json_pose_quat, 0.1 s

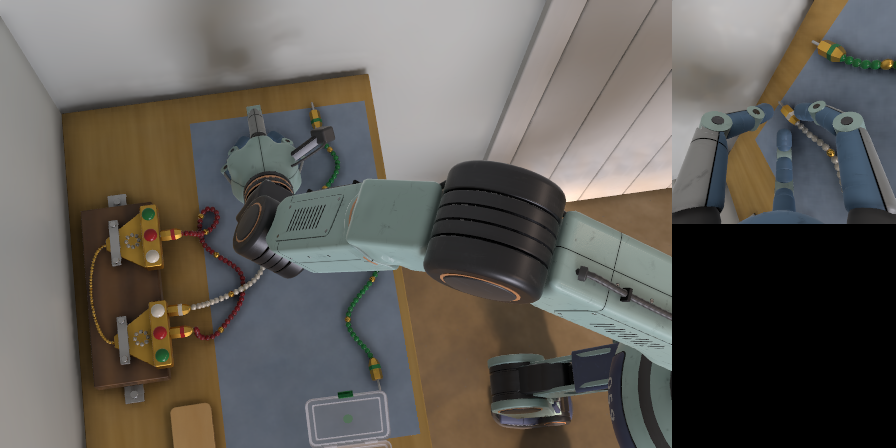R 471 -399 28, 6 -76 -65, -5 64 -76, 26, tips 0 -21 146, 19 10 146, -18 11 146. Base. Camera 429 124 1299, -4 -29 -96, -99 10 1
{"arm": {"position": [0.471, -0.399, 0.028], "rotation": [0.018, -0.036, 0.907, -0.420], "gripper": 0.026, "thumb": [0.000, -0.021, 0.146], "index": [0.019, 0.010, 0.146], "middle": [-0.018, 0.011, 0.146]}, "base": [0.000, 0.000, 0.000]}

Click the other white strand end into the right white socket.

{"arm": {"position": [0.471, -0.404, 0.020], "rotation": [0.019, -0.036, 0.906, -0.421], "gripper": 0.027, "index": [0.019, 0.010, 0.147]}}
